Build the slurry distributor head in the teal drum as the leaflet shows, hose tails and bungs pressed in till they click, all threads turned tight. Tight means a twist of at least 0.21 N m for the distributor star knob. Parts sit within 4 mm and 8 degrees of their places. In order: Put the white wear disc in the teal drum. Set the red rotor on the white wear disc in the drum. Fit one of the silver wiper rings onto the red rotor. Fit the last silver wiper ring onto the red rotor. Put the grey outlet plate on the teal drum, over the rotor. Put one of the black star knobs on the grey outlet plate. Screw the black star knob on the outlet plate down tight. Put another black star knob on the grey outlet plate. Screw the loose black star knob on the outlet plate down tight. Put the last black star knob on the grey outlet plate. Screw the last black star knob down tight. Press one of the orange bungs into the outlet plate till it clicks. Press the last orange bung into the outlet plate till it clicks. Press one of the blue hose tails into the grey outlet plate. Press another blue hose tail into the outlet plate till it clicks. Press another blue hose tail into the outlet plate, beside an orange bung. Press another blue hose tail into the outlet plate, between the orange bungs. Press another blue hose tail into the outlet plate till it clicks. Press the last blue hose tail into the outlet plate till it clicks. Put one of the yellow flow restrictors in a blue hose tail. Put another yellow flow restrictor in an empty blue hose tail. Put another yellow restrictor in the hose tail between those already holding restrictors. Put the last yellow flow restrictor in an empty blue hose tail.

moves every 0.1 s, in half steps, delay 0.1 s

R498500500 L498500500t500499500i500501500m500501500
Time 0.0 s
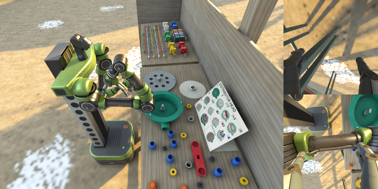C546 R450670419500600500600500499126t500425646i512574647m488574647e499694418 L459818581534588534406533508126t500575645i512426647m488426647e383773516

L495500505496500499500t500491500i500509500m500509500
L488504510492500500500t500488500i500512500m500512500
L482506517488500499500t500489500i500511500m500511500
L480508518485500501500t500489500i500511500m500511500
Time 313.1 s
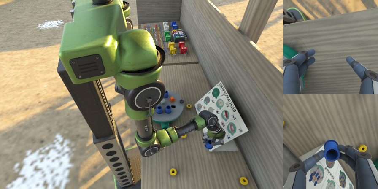C546 R587729366498600500408498538029t500478643i512524646m488524646e494673336 L511738526500600500523500597080t500549645i512452646m488452646e463673435

R360472597502492502500
R380478617502490502500
R403484635502490502500
R426488652502490502500
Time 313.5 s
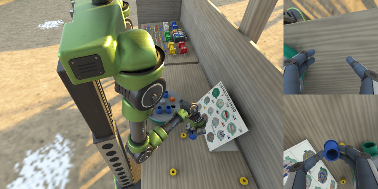C546 R567725383497600500406497533029t500478643i512524646m488524646e490673330 L511738526500600500523500597080t500549645i512452646m488452646e463673435

R442490663502492502500
R451492669502492502500
R455492670502492502500
R455492670502492500500
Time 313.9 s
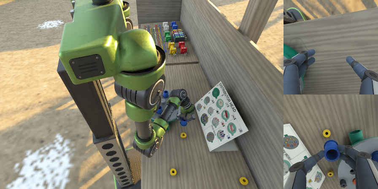C546 R559724409496600500404497529029t500478643i512524646m488524646e499673341 L511738526500600500523500597080t500549645i512452646m488452646e463673435

R455490668502492500500
R457492659502492500500
R463494643502492500500
R469502616502494500500
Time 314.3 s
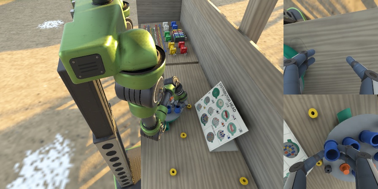C546 R553723432497600500403497525029t500478643i512524646m488524646e505671355 L511738526500600500523500597080t500549645i512452646m488452646e463673435

R478510581502496500500
R486514548
hold
R496504507t500530486i500472489m500471488
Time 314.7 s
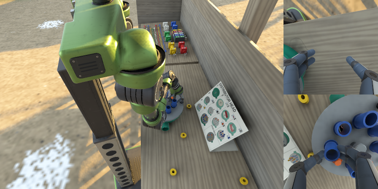C546 R550725446497600500403497523029t500478643i512524646m488524646e508667368 L511738526500600500523500597080t500549645i512452646m488452646e463673435

Rt500524490i500477491m500476491
Rt500524491i500477492
hold
R498500498
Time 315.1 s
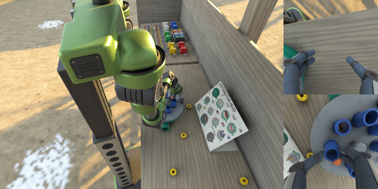C546 R550725447496600501403496523029t500477644i512524646m488524646e508667368 L511738526500600500523500597080t500549645i512452646m488452646e463673435

R498502498502500500500
R497508497
R497510495502500498500
R499512496
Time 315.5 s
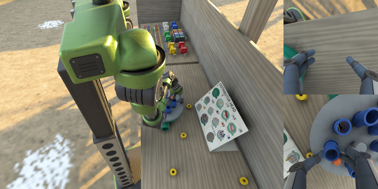C546 R550726447496600501403496523029t500477644i512523646m488524646e508667368 L511738526500600500523500597080t500549645i512452646m488452646e463673435

R498514498
R498514498
R498514498
R498514498
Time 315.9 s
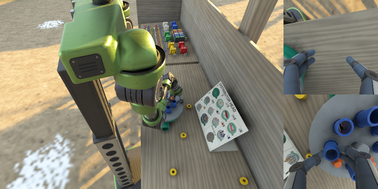C546 R550728447497600502403497523029t500477644i512523646m488524646e507668368 L511738526500600500523500597080t500549645i512452646m488452646e463673435

R498514498
hold
hold
Rt500527489i500477491m500475491
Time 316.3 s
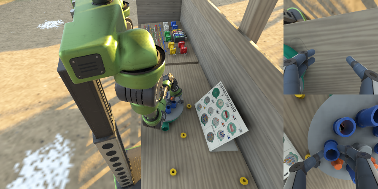C546 R550730447497600502403497523029t500477644i512523646m488524646e507667368 L511738526500600500523500597080t500549645i512452646m488452646e463673435

Rt500531486i500474489m500473489
Rt500534483i500471487m500470487
Rt500535481i500469486m500468485
R498506498m500468486
R498514498t500535482
R498522498
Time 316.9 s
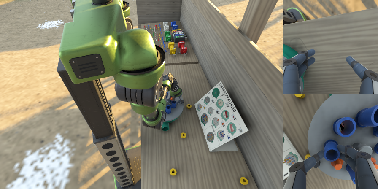C546 R550730447497600502403497523029t500478644i512523646m488524646e507667368 L511738526500600500523500597080t500549645i512452646m488452646e463673435

R499528496
R499530496t500536480i500470488m500469487
R499530496
R498524498
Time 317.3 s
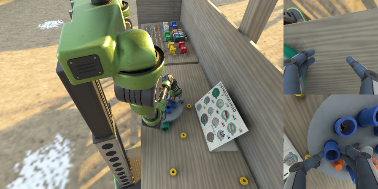C546 R550731447497600502403497523028t500478643i512524645m488524646e508667368 L511738526500600500523500597080t500549645i512452646m488452646e463673435

R497514497
R497504497
R497498497
R497494497
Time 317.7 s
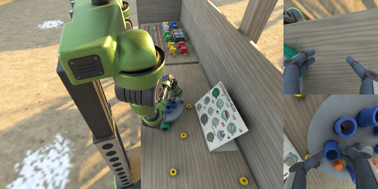C546 R550731447497600502403496523028t500478643i512524646m488524646e508667368 L511738526500600500523500597080t500549645i512452646m488452646e463673435

R497494497
R497494497
hold
hold
Rt500529486i500475491m500474490 L522498494
